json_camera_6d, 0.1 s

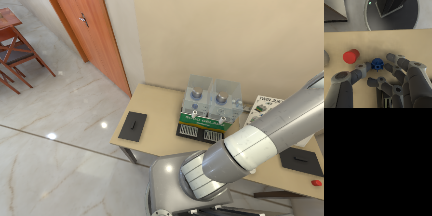R 402 317 869, -5 55 83, -94 -31 15, 36, tips 0 -31 176, 30 31 178, 0 29 178, -30 -16 152. Base. Camera 921, 0 -57 -82
{"arm": {"position": [0.402, 0.317, 0.869], "rotation": [-0.336, 0.775, -0.535, -0.941, -0.306, 0.148], "gripper": 0.036, "thumb": [0.000, -0.031, 0.176], "index": [0.030, 0.031, 0.178], "middle": [0.000, 0.029, 0.178], "ring": [-0.030, -0.016, 0.152]}, "base": [0.000, 0.000, 0.000]}

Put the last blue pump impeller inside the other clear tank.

{"arm": {"position": [0.402, 0.317, 0.869], "rotation": [-0.336, 0.775, -0.535, -0.941, -0.306, 0.148], "gripper": 0.031, "thumb": [0.000, -0.032, 0.176], "index": [0.030, 0.031, 0.178], "middle": [0.000, 0.021, 0.178], "ring": [-0.030, -0.016, 0.152]}, "base": [0.000, 0.000, 0.000]}
